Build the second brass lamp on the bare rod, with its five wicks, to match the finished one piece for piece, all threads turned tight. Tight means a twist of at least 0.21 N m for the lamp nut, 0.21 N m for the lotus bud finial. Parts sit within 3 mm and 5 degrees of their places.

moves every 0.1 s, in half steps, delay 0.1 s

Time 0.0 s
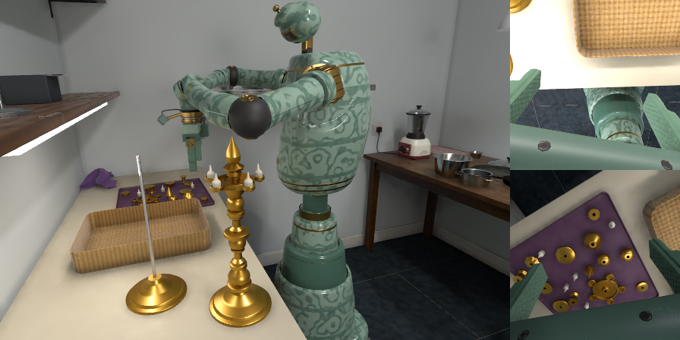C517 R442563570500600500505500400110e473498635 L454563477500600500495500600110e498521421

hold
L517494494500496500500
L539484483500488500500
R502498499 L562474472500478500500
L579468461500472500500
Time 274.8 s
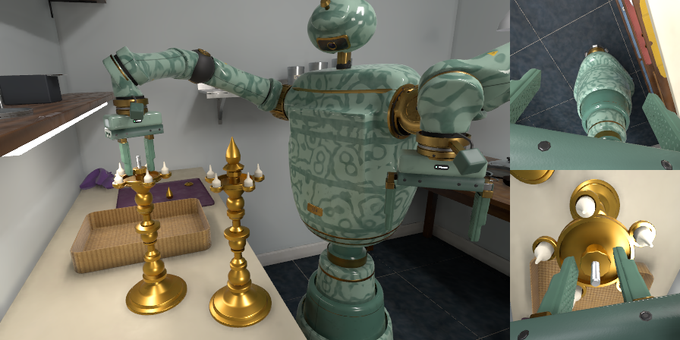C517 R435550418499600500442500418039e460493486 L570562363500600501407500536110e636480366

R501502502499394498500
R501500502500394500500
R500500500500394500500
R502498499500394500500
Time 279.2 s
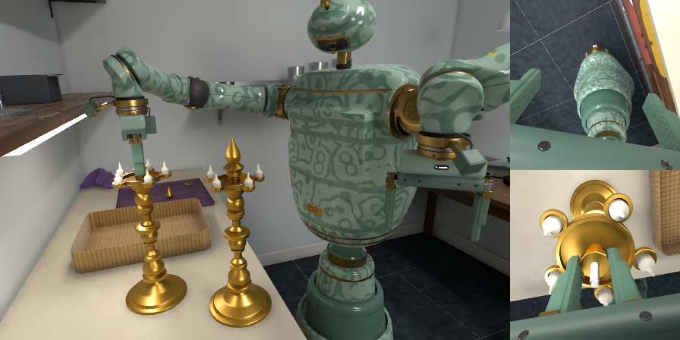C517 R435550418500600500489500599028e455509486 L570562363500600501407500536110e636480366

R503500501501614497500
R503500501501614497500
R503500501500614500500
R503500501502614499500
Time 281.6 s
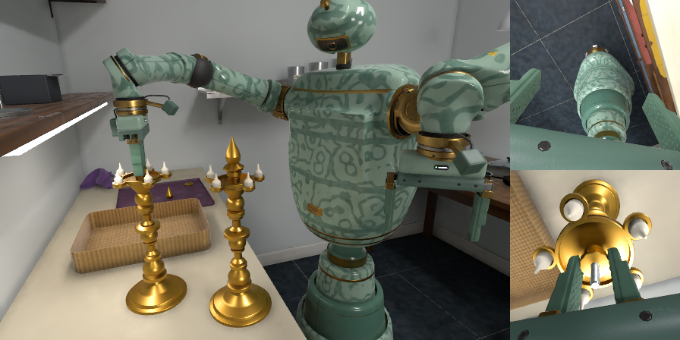C517 R434550418500600500526500403028e459495486 L570562363500600501407500536110e636480366

hold
hold
R501498502500520500500
R501498502500540500500e499502503
R500498500500534500500
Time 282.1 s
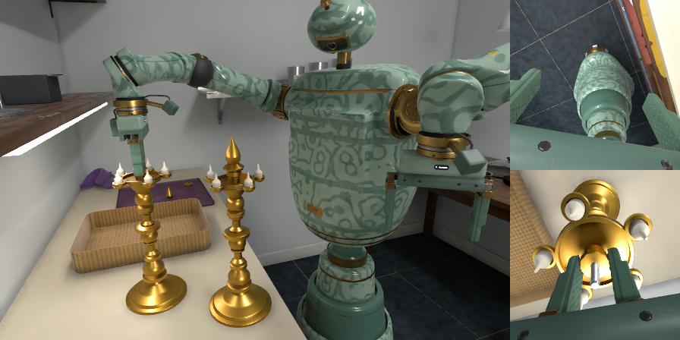C517 R435550418499600500513500401028e459495486 L570562363500600501407500536110e636480366

R500498500500516500500
hold
hold
R501498502500504500514
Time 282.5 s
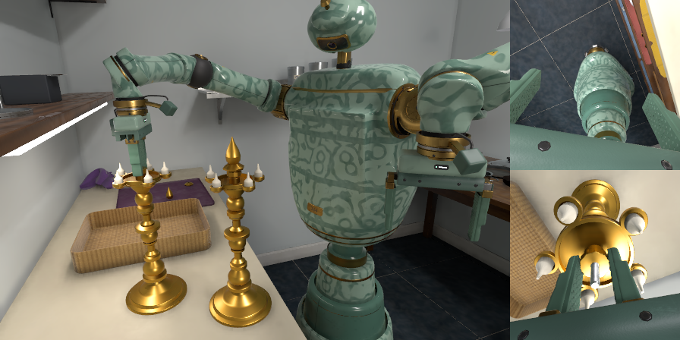C517 R434550418499600500507500400030e459495486 L570562363500600501407500536110e636480366

hold
hold
hold
R500500500500492500500
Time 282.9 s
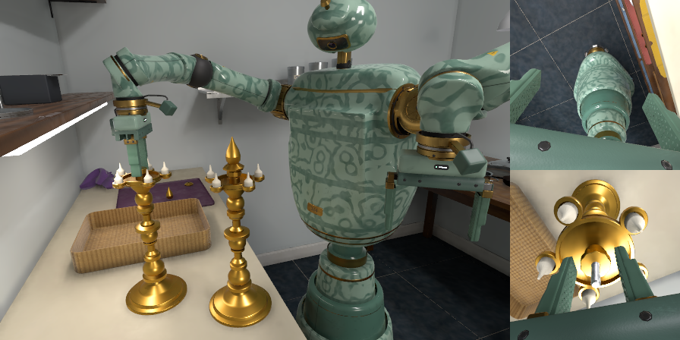C517 R434550418500600500506500400042e459495486 L570562363500600501407500536110e636480366

R502498499500456500500
R502496499500418500500
R500496500498398501500
R501496502498394501500
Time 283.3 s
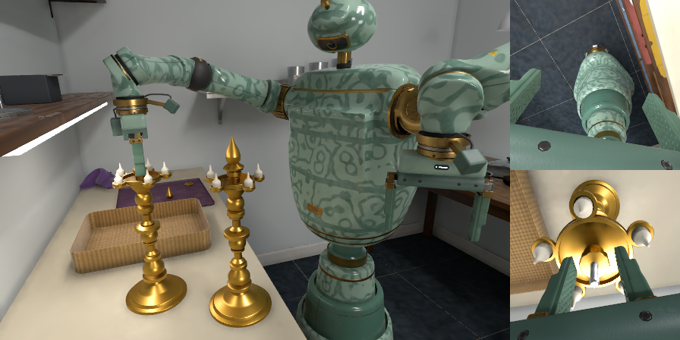C517 R435549418500600499553500415042e457498487 L570562363500600501407500536110e636480366

R501496502500394500500
R500494500500394500500
R500494500500392500500
R501496502500394500500
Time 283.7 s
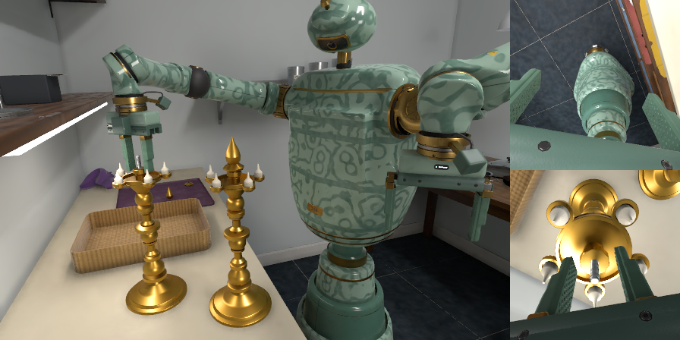C517 R434548418500600499598499478042e456504487 L570562363500600501407500536110e636480366

R503496501500394500500
R502496499501394502500
R500494500499394503500
R500494500500394500500
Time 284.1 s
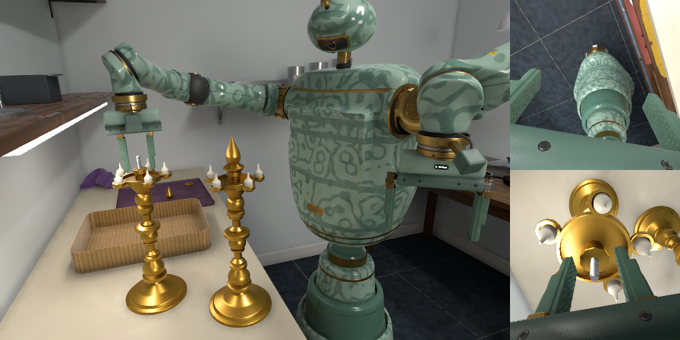C517 R435547418500600499584500554042e455509486 L570562363500600501407500536110e636480366

R501496502500394500500
R501494502500398500500
R500490500500422500500
R500480500500448500500
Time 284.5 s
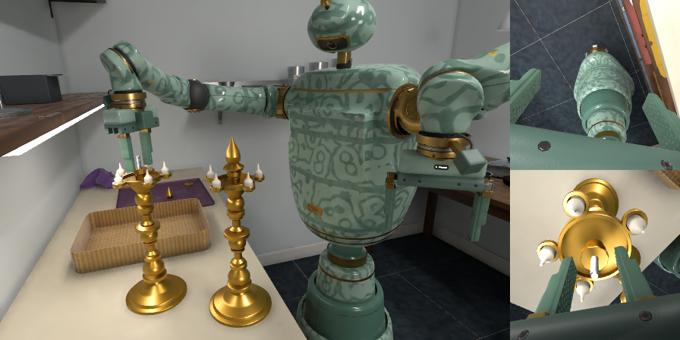C517 R435546418501600500525499597042e455512484 L570562363500600501407500536110e636480366

R501460502501474502500
R500444511499494503515
R493446543500506506500
R484462583502512510500
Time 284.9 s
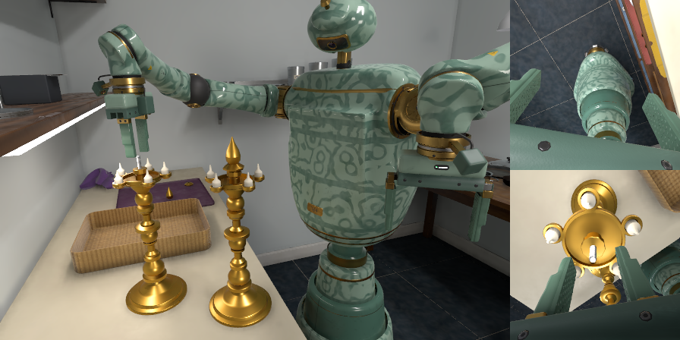C517 R434536421499600500520500598057e455507486 L570562363500600501407500536110e636480366

R478488607503516514500
R479510613505516513500e473488615
R481524612507516512500
R481530612507516512500
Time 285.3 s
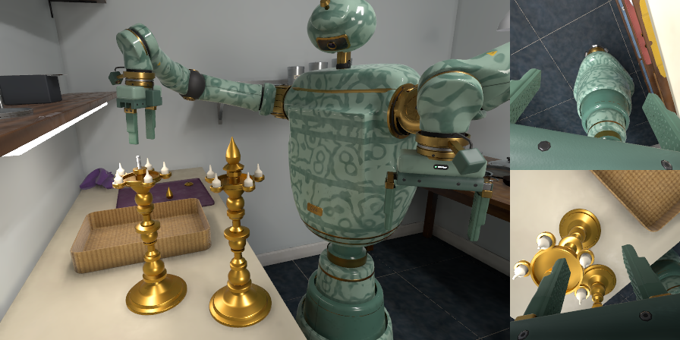C517 R429538447487599504532500595057e450505510 L570562363500600501407500536110e636480366

R481534612505516513500
R482536611506516511500
R485538613506516511500
R486540610506514511500
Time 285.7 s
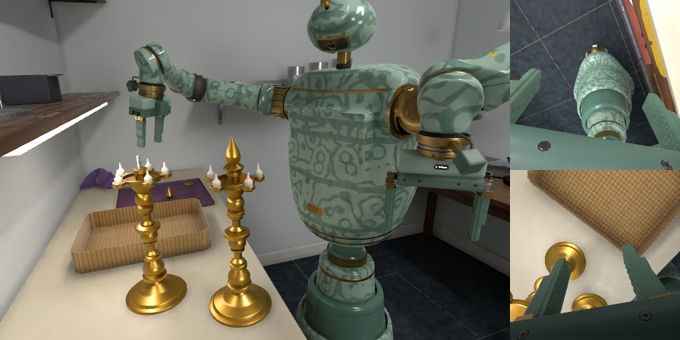C517 R425545470479597509542500591057e450509531 L570562363500600501407500536110e637480366

R486540610506514511500
R488540609508514510500
R491544611508514510500
R490544609507512508500
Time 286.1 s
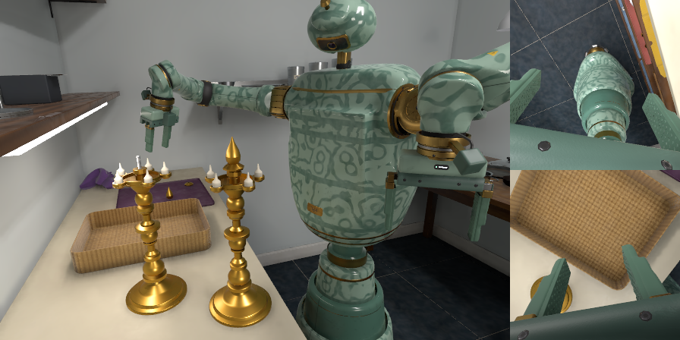C517 R423553490473595515549500587057e455515551 L570562363500600501407500536110e636480366

R490544609505512509500
R492544608505512509500
R494546607507512508500
R493546605507510508500
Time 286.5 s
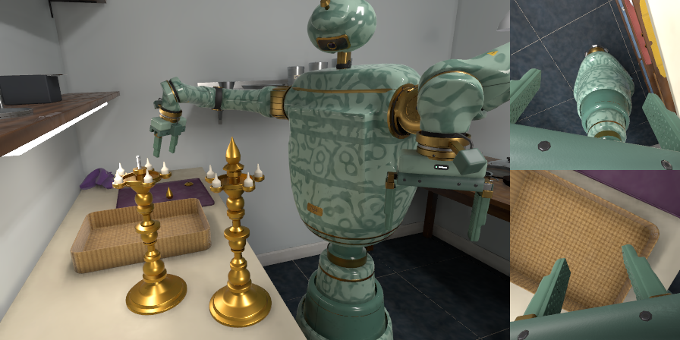C517 R421563513469593521556500583057e466520568 L570562363500600501407500536110e636480366

R493544605507510508500
R493544605507510508500
R493544605507512508500
R493544605506512511500
